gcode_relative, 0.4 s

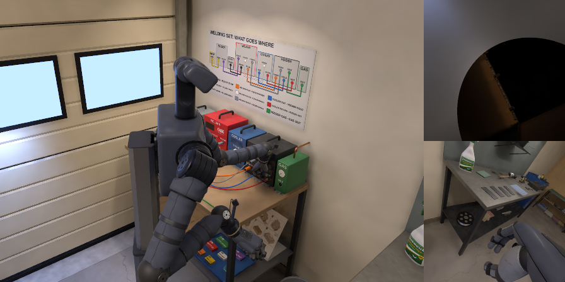R 289 -200 984, 16 10 -98, 86 -50 9, 23, tips 15 28 124, 24 66 126, 6 66 125, -10 41 66, -22 39 60. L 539 488 872, 35 -26 -90, 52 -74 42, 8, tips 13 -35 124, 21 -58 125, 10 -58 124, -10 -43 56, -22 -41 51. Base. Camera -27 -1143 1938, 14 89 -44, 99 -14 3

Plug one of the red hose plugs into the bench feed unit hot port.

T1 G91 G1 X0.0 Y0.0 Z0.0 A0.0 B0.0 C0.0 S23.1
T2 G91 G1 X9.8 Y2.5 Z1.3 A0.0 B0.0 C0.0 S0.0
T2 M100 (thumb) 0.9 -1.0 -1.0
